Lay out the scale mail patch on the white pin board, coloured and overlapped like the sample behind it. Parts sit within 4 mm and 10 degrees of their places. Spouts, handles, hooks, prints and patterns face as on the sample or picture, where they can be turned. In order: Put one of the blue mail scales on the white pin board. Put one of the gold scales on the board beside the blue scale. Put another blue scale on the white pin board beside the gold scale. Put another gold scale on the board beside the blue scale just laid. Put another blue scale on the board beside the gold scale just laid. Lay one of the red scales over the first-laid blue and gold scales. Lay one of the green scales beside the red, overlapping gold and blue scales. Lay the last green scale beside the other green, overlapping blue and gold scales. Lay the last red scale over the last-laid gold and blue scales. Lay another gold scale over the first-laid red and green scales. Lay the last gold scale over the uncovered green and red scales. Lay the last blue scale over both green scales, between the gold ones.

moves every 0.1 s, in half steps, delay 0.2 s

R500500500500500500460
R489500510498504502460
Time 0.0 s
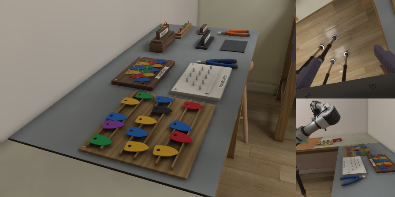C530 R577551358501600495419504559110e567518448

R473500522499508504460
R453502539497516509500
R437504552496522513500
R426508561494524515460
R423510564494526515460
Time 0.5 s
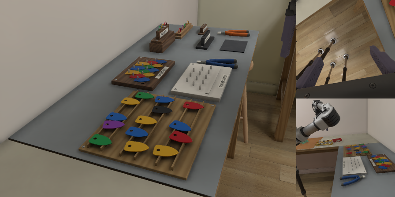C530 R570551364496600493424501565088e569520453

R423512564494526517500e560502562
R425512564494526517500e561498556
R425512566494526517500e551510547
R423516564494526515500
R423518564494526515500
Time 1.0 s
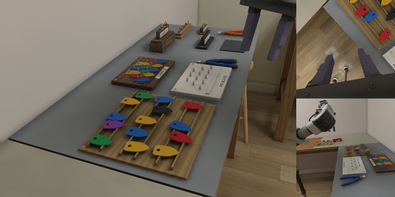C530 R550554380480598491441496581042e582524468

R427520563494526517500
R427522563494526517500
R426526561494526517500
R426530561494526515500
R428530561494526515500
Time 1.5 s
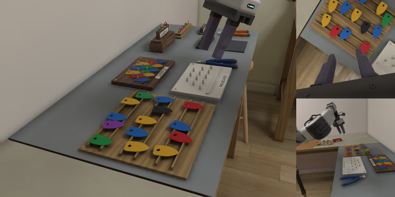C530 R530559397465593492463494593040e591531478

R430534559494526517500e512536514
R430538559494526517500
R432546557494526517500
R436552556494526515500
R446556546496524515500
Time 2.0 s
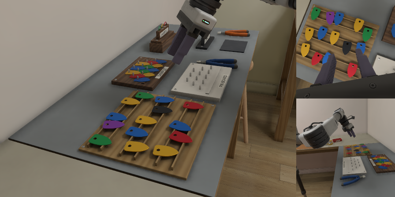C530 R511568413451587497486496599040e596539482

R459558536496522513500
R473550522496518511500
R486538512497512509500
R497524505499506504500
R500510500500504502500
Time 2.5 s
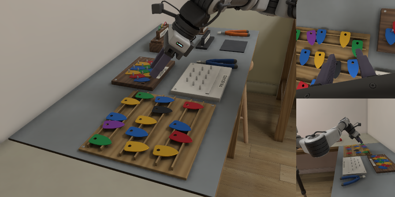C530 R500582422442581503505500600040e597549484

hold
hold
R500502500
R506518501
R512536502
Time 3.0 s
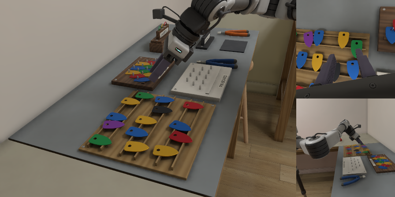C530 R500584423441580505508500600040e597551484

R515556504
R514568502
R508560501500498500500
R504542501
R502526502
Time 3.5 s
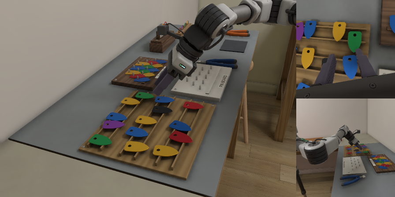C530 R502597423441580505507500600040e600557485

R502520500
R500514500
R500510500
hold
hold
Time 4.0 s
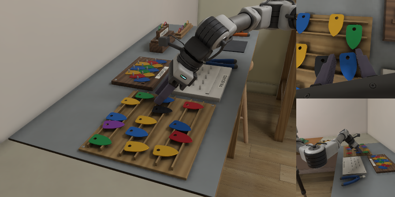C530 R503603423441580504507500600040e601561486

hold
R500500500500500500490
hold
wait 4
R500496498
R500488498500500500496
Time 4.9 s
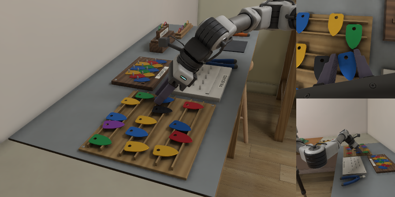C530 R503603423441580504507500600034e602561486

R505478505500502500500
R515468516
R530462536498504498500
R549464557497508496500
R563468572499508496500
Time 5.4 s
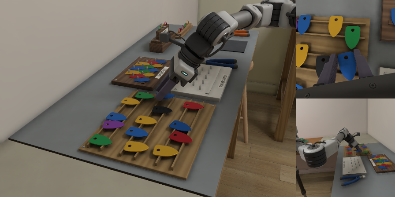C530 R504599424441580505508500600034e603559486

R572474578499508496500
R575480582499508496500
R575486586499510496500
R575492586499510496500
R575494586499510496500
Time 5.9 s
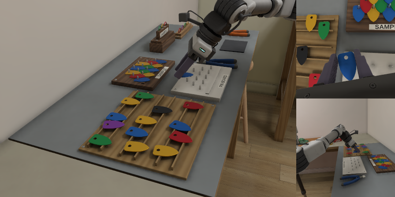C530 R520591443443582508514501599034e625556493

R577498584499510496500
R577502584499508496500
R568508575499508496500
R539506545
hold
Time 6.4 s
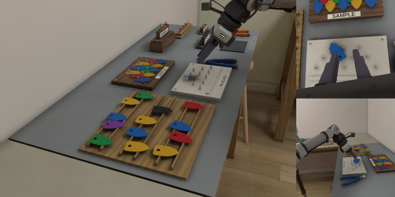C530 R540590465447584512523501597030e654558492

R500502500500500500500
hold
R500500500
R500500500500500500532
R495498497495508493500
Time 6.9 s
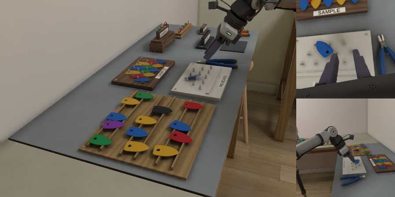C530 R545591471448584513525501597030e661559490

R491494493487518484500
R486494490483524480500
R486496488481526479500
R486498486483524478500
R484500486483524478500
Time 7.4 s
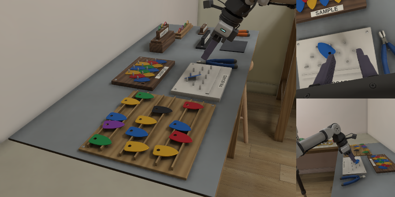C530 R543590470457589511535505593051e653555492

R484502486483526478500
R484504488483526478500
R486504488483524478500
R486506486483524478500
R486506486483524478500
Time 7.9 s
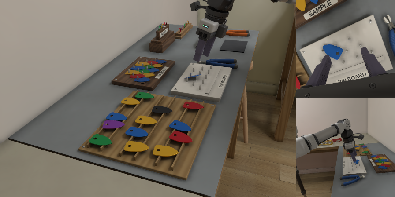C530 R539590466477597504557510581062e638549494

R486506486483524478500
R488506488483526478500
R488508488483526478500
R486510486483524480500
R486510486483524480500
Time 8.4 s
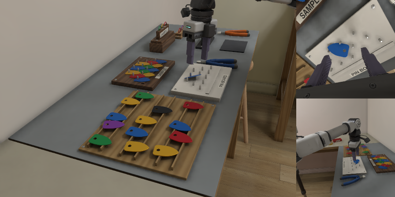C530 R536592463496600491576509565062e625547493

R488512488483524478500
R490514487483526478500
R492516489483526478500
R495518493483524480500
R497514496488516486500
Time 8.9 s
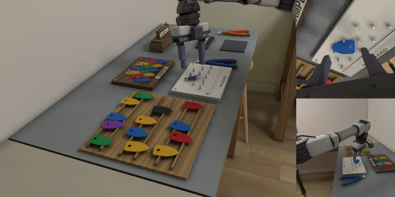C530 R533594459511596475589501545062e615549491

hold
hold
hold
R496508503
R495516505
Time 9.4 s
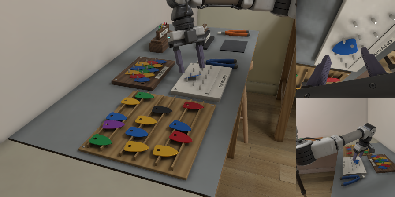C530 R532597458518592465594495534062e612552490

R495520505500502500500
R498518502
R502516498
R503514493
R503512493
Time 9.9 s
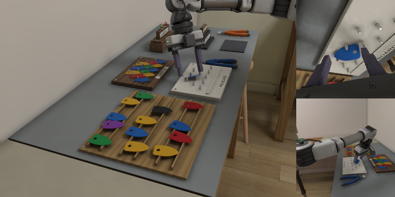C530 R531601459517592465594495533062e611553490

R501508496
hold
R500502500
hold
hold
R500500500502500500490
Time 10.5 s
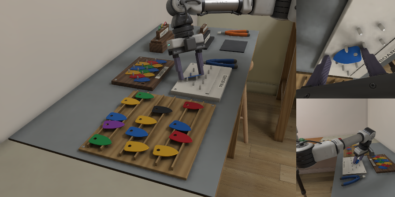C530 R532603458517592465594495533062e612555490

hold
hold
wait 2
R500492500
R500484500500500500496
R500480500
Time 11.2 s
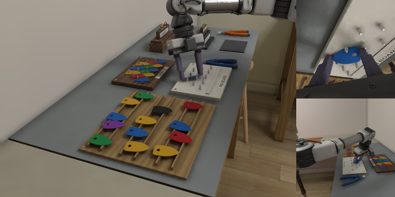C530 R532603458517592466594495533055e612555490

R500482500
hold
R500496500
hold
hold
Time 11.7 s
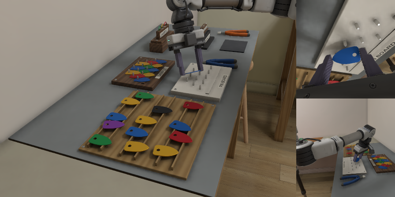C530 R532599458517592466594495533055e612552490

R500492500499484504500
R500484500497470509500e491474497
R503480504497462509500e493470497
R505482507497462509500e498480498
R507486507498462510500e504476499
R509488509498462510500e506468499
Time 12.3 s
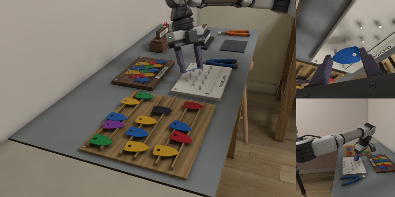C530 R532597458519593468587499549055e611549490

R512488510498462510500
R512490510497464509500e510480501
R514494510497464509500e512472500
R514494510499462508500
R514496510498462510500
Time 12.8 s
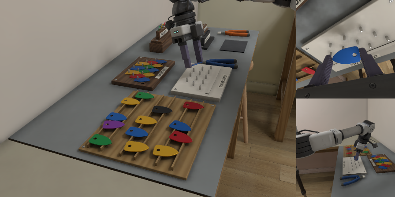C530 R534593460521594472565508575055e612543489

R514498510498462510500
R514498512498462510500e517496504
R514496510498462510500e516474500
R514498510497464509500e516476500
R516498510499464508500
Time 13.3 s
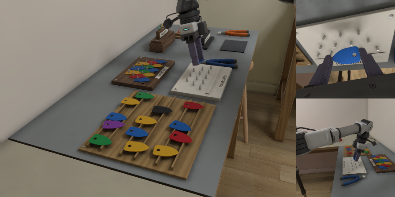C530 R538592463521595478535514593055e616541490

R516500512498462510500
R516500512498462510500
R516502510497462509500
R516502510497464509500
R516502510498464510500
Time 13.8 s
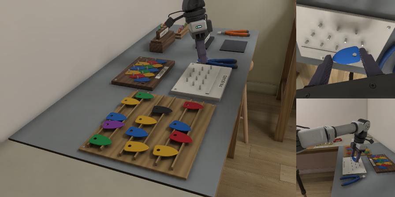C530 R542592466519597483500517598055e620539491

R516502512498462510500
R516504510497462509500
R516504510499462508500
R518504510498462510500
R518506510498462510500
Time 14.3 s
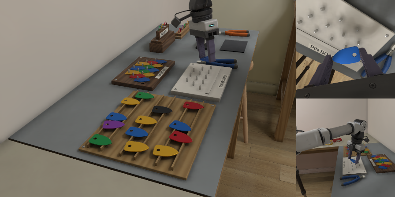C530 R546593469516598487466518592055e626541492

R518508510497464509500
R516506510497464509500
R516508510498462510500
R516510510498462510500
R516512510498464510500
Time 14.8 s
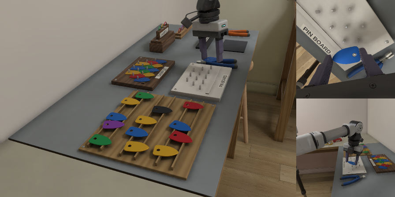C530 R550594471512599490436516575055e633544493

R513514508497464509500
R511516504497462509500
R509516503499464508500
R506512501499478506500
hold
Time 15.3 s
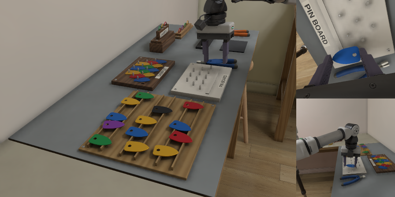C530 R554598473507599490413510548055e640549494

hold
hold
R501504504502500500500
R501510506
R501514504
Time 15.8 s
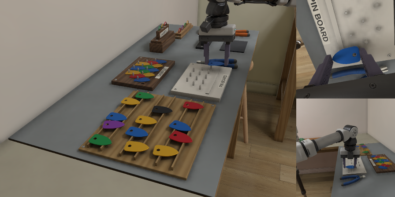C530 R555599473505599491408508539055e641551494

R500516502
R500514500
R500510500
hold
hold
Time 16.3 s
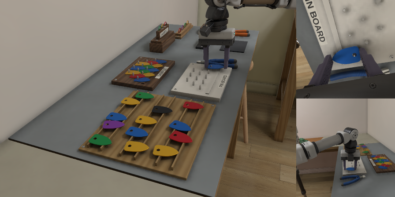C530 R555603474505600491408508539055e642552494

hold
R500500500500500500510
R500500500500500500507
hold
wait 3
R500496500
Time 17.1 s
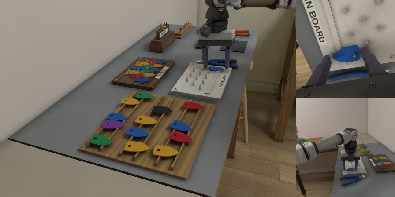C530 R555603474505600491408508539062e642553494

R500488500
R500480500
R500472500
R500474500
hold
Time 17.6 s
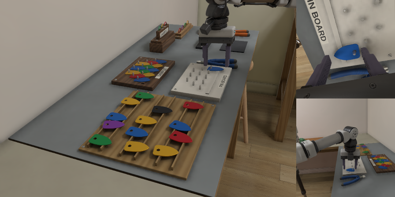C530 R555600474505600491408508539062e642551494

hold
hold
R482494488499510504478
R464488477497520509500
R449488467496528513500
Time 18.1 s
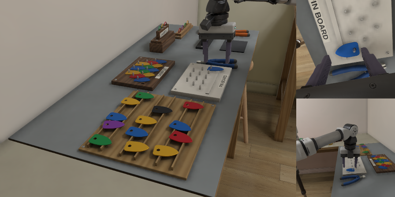C530 R555597474505600491409508540062e642550494

R442492462496534515500
R438494461496536515500
R437496459496536515500
R437496459496534515500
R438496461496534517500
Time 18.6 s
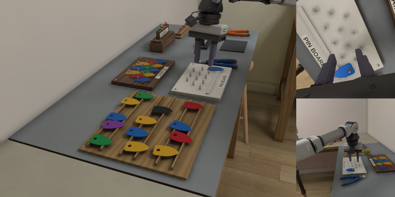C530 R540595465490599489423500564040e635550494

R438496461496534517500e461508496
R438498461496536515500e461508496
R438498461496536515500
R438498461496536515500
R440498460496534515500
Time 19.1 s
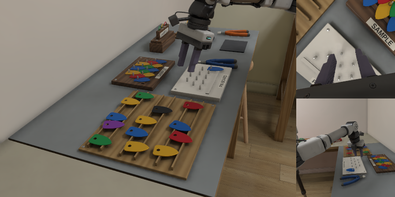C530 R524594454474596491447493585040e625551493

R440498460496534515500
R440500460496536517500
R438500461496536517500
R440500460496534515500
R440500460496534515500
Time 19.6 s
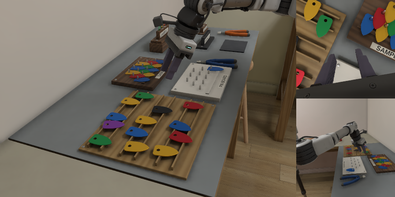C530 R508594444459591499477491597040e612551490

R440502460496536515500
R440502460498536514500
R442504460498536514500e434514467
R442506460496534517500
R442510462496534517500
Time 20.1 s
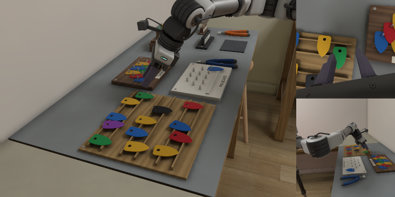C530 R492594433449586511510493599040e596551484

R446512464496534515500
R459514472498528510500
R473514482497518509500
R487510492499510504500
hold
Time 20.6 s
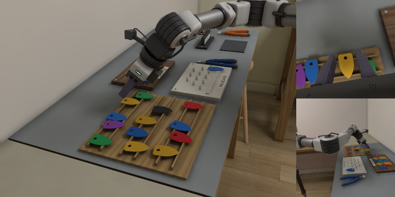C530 R479597424444580523537499593040e580554473

hold
hold
R500510502
R500518502502498500500
R500522502
R500518502
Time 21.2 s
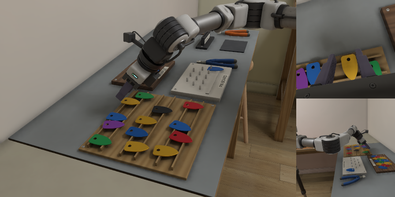C530 R478598424444579524540500592040e578556471

R500514502
R500508500
hold
hold
R500500500500500500490
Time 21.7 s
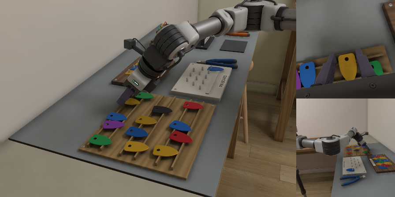C530 R478603424444579524539499592040e579558472

hold
hold
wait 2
R500494500
R502484500
R513474506
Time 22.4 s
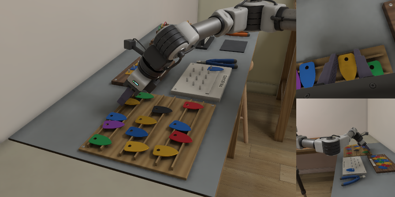C530 R478603424444579524539499592034e579558472

R527468518
R549468533498500498500
R569474544
R583480552
R589486556499500496500
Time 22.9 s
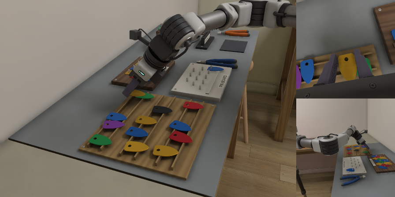C530 R484597428444579524539500592033e584555476

R589490558
R592494559499500496500
R592498559497500496500
R592500559497500496500
R591500557499500496500
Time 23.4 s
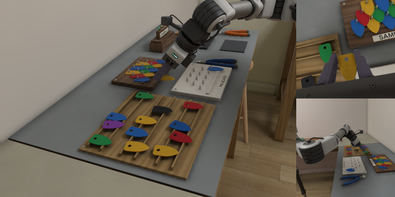C530 R507593442445580523539500592033e607554488

R591502557499500496500
R591506557
R589510558497500496500
R580514551
R565518541
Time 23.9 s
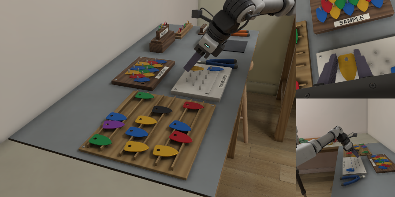C530 R531593457447582522539500592033e637556494

R543520528500500498500
R525518517
R511512506
hold
hold
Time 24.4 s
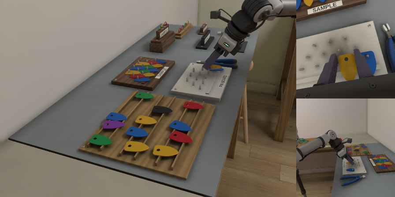C530 R545597467449583521538501592033e658560491

hold
R501506504500502498500
R501512506
R501516504502502498500
R500516500
R500514500
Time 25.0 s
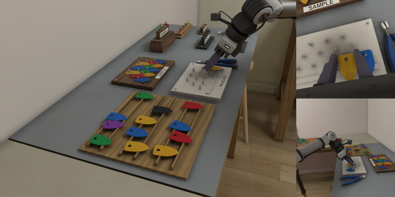C530 R546599468450584521539500592033e658561491

R500510500
hold
hold
hold
R500500500500500500510
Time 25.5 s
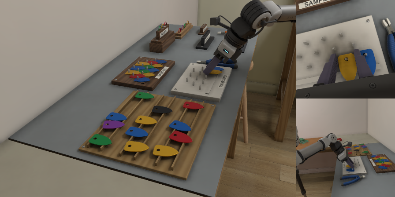C530 R546602468450584522540499592033e658562491

R500500500500500500506
hold
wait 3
R500496500
R500488500
R497478492
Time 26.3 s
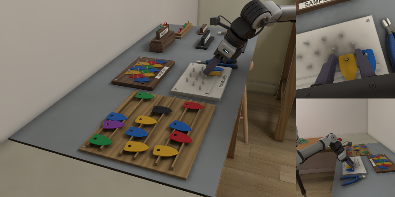C530 R546602468450584522540499592039e658562491

R491472479500504500500e473474508
R479470457500506502500
R468472432500508502500
R461480413500510502500
R457486403500512502500
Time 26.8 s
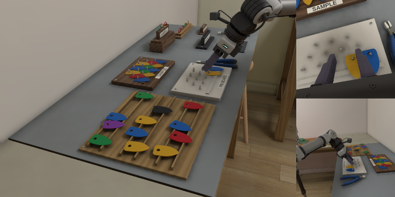C530 R544597463450583523542499591039e653558492

R455490400500512502500
R455494400500510500500
R455498400500510500500
R455500400500512502500
R454500398500512502500e364464441
